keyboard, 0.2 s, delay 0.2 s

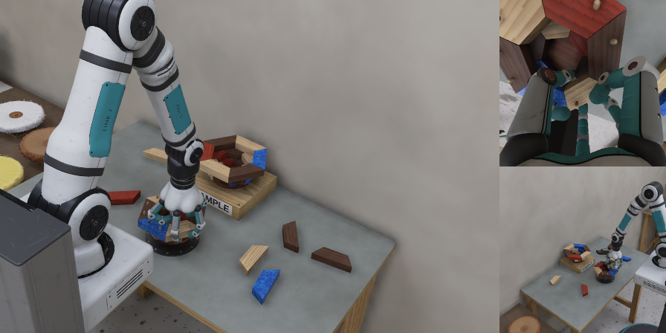R -100 958 1069, -3 100 4, 45 5 -89, 54, tips 0 -36 150, 26 -8 108, 19 28 149, -19 28 150, -25 -9 108. Base. Camera 1048, 5 58 82, 100 -8 0

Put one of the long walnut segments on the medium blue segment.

> r4 z7 thumb 0 -4 0 middle 0 0 1
